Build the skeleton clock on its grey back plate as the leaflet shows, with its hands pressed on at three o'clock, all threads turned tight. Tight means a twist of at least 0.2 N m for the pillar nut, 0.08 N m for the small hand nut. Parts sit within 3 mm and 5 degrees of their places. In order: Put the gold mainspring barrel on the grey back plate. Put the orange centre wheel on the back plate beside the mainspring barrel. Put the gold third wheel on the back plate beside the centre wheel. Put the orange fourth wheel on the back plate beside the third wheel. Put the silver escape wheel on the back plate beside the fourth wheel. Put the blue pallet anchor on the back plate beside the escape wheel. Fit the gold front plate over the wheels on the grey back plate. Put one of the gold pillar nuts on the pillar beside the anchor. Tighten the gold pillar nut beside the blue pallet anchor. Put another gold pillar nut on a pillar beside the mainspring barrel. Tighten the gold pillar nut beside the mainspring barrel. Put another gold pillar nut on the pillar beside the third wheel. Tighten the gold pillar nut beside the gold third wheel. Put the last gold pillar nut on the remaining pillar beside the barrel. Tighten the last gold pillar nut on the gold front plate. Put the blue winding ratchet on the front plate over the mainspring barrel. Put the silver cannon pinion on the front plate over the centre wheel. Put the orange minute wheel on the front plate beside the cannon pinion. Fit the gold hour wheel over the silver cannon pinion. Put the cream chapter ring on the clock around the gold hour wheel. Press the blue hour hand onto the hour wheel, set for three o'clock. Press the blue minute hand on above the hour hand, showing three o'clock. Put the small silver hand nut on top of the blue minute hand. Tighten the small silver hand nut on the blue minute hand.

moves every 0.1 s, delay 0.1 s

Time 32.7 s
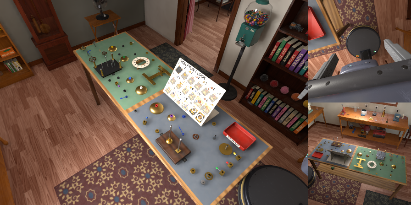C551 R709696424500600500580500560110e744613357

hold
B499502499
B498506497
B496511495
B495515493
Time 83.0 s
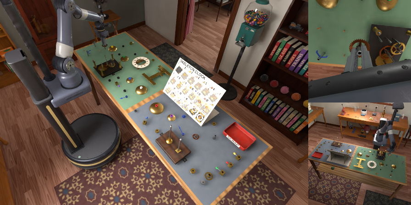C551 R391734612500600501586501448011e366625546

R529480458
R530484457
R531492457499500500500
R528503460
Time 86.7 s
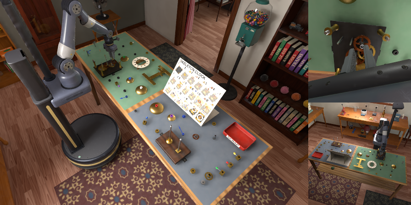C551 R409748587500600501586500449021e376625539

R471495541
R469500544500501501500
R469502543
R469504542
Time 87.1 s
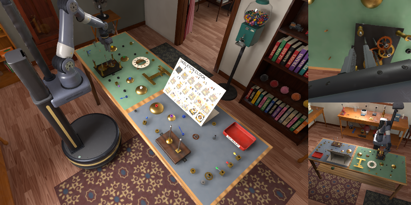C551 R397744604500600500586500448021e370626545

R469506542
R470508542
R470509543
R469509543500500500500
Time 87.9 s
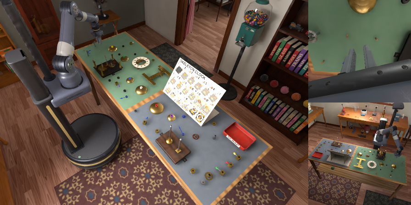C551 R370749642500600499585500448021e360642569

R469509542501501501500
R470508541
R474507535500500500500
R480506526500500500500
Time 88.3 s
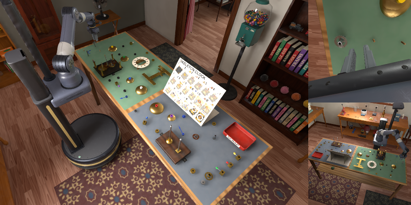C551 R356753661499600500585500447021e354656581

R488504515
R495501505
hold
R501500497
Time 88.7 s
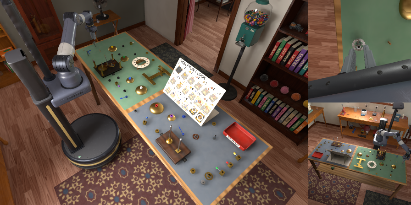C551 R350755670499600499585500447021e351666586

hold
R500505497
R497513496501500500500
R496518495
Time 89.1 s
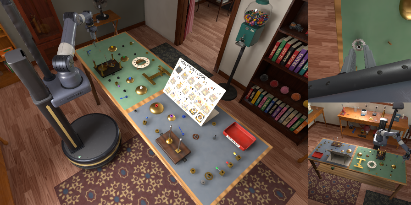C551 R350755670499600499585500447021e351666586

R497517496501500499500
R499514497
R499512497
R500509497
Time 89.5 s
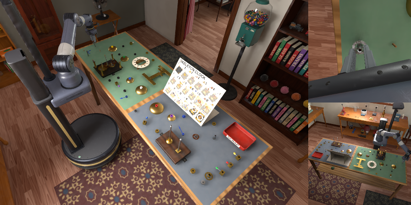C551 R349762669500600500585500447021e350668587

hold
hold
R500501497500500500487
hold
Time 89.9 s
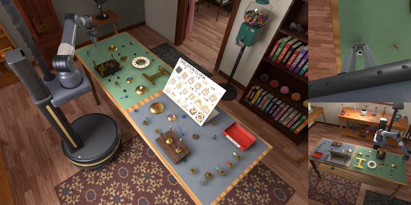C551 R349765669500600500585500447021e350669587

hold
hold
hold
R501500497500500500496
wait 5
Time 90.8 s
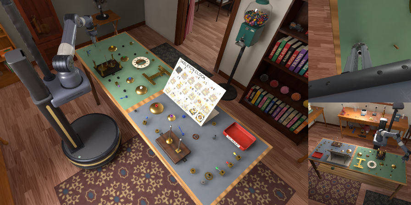C551 R349765669500600500585500447011e350670588

R500500497
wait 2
R500491497
R500482497
R500477497
R500478497
R501475496
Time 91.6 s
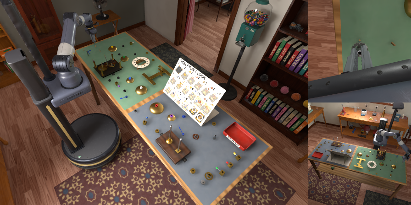C551 R349759669500600500585500447011e350666586

R504470492
R513473480
R523480467
R529485460500500501500
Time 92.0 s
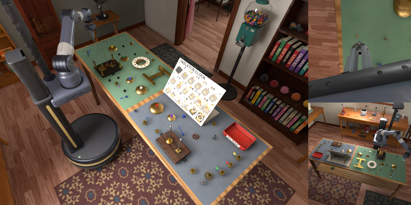C551 R351747666500600500585500447011e351657582

R530488457
R530490457
R530489457
R530489458
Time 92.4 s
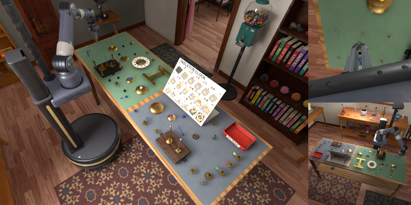C551 R364741648499600501585501447011e357642569

R530489458
R530489457
R530489457
R530489457
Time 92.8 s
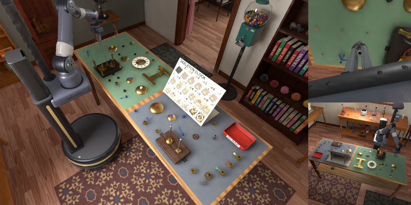C551 R376737631500600501585501447011e361631557

R531490457
R531492457499500500500
R530494457
R531497457
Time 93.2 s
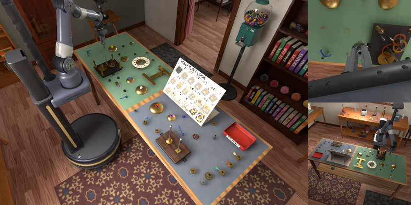C551 R389732613500600500585501447011e365624544

R530501458
R528510461
R524519467
R514524480
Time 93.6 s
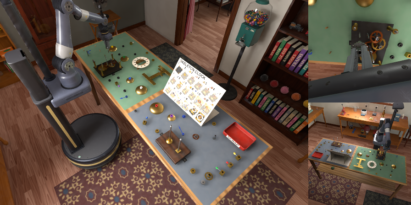C551 R402733595500600500585501447011e369621536

R505524492
R500515498
hold
hold
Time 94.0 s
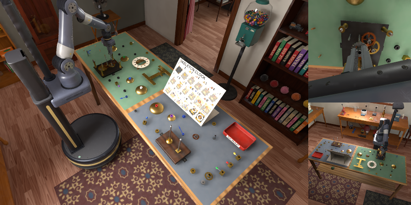C551 R406741591500600500585500447011e373623538

hold
R501503499
R501506499
R501507499
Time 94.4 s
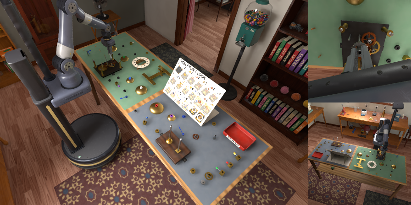C551 R406742591500600500585500447011e373623538

R500508499
R500510499
R501514499
R501518498
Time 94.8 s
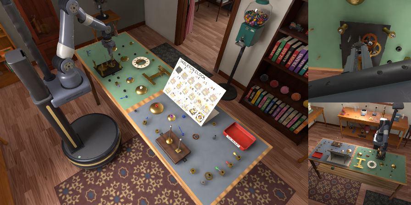C551 R405745591500600500585500447011e374625540

R501521498
R500522499
R500520499
R500515498
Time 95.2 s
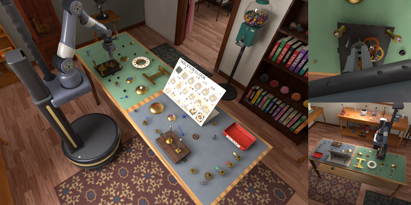C551 R406754591500600500585500447011e377628544

R501510498
hold
hold
hold
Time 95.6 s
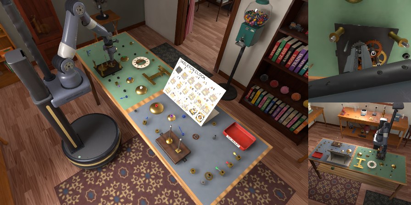C551 R406758591500600500585500447011e379631547

R500501498500500500510
R500501498500500500509
hold
hold
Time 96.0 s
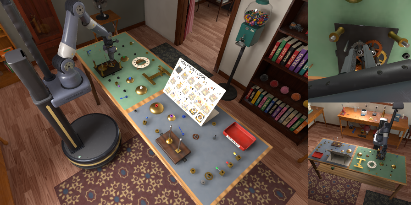C551 R406758591500600500585500447020e379631547

R501499499
R501490499
R499479499
R492470503
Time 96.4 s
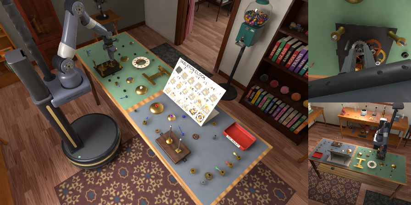C551 R406755591500600500585500447020e379630546

R484467508
R471476516500499500500
R461490522
R456499525500498501500
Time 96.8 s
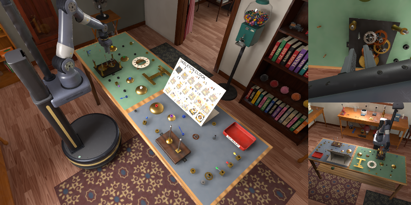C551 R396744596500600500585500448020e371624541

R456501525
R456504526501498501500
R456507525
R457510525500499500500
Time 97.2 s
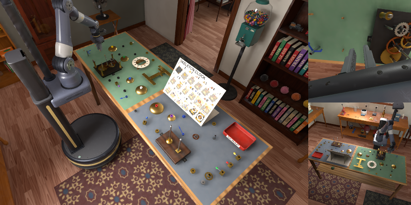C551 R377745608500600500586500450020e362625546

R458512524500498500500
R458513524
R457513525
R458512524501499501500
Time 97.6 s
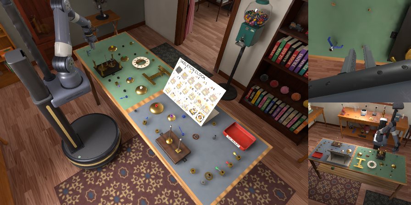C551 R358749619500600499587500451020e355629555

R460512523500498501500
R468510518
R477507513501499500500
R488504506
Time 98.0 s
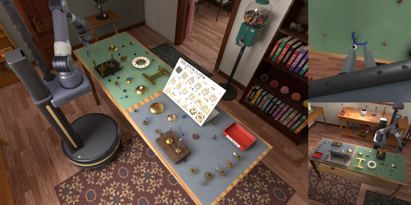C551 R342754629500600499588500453020e347635563

hold
hold
hold
hold
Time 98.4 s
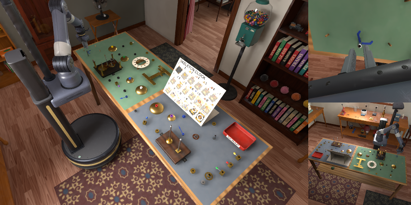C551 R340755630500600500588500453020e345636564

hold
R502500499
hold
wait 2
R500509497
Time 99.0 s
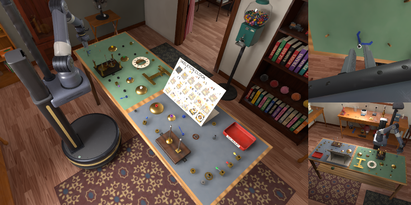C551 R340754630500600500588500453020e345636564

R499517496500501500500
R498518497
R499515498
R500513498
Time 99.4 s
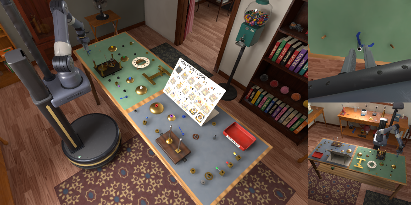C551 R340760630500600500588500452020e345638567

R501511498
R501507499
hold
hold
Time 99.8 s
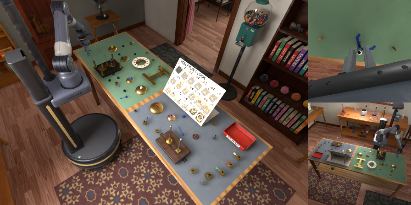C551 R340764629500600500588500452020e345641569

R500500498500500500487
hold
hold
R501501499
hold
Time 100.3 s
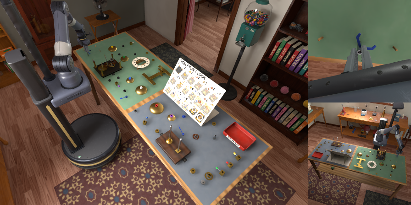C551 R340764629500600500588500452011e345641569

R501501499500500500496
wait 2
R501492498
R501483498
R501479498
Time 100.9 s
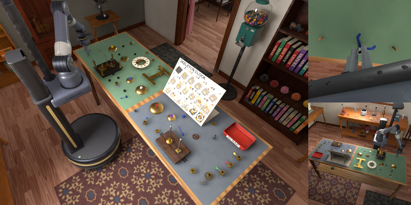C551 R340763629500600500588500452011e345640569

R501478499
R502473498500501500500
R506468496500503500500
R519472489500509500500
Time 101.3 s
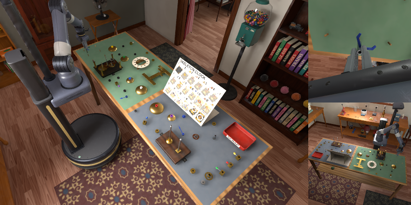C551 R340753629500600500588500452011e345635563

R532477482500515501500
R538483479500518501500
R539485479500519500500
R538486479500519499500
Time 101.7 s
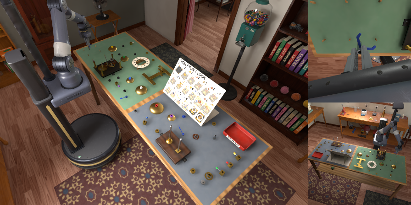C551 R351742623499600500577501436011e351628554

R538485479500519499500
R539485478500519500500
R540486478500519500500
R539487479500519500500
